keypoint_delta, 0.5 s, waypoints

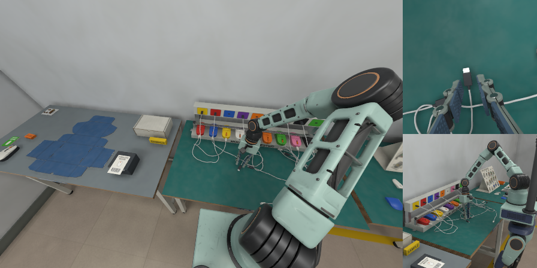R 238 719 391, -8 98 -16, -89 -1 45, 27. Base. Camera 770, 0 76 65, 100 0 0

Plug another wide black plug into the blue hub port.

R507531496492500498497500507 B500500500
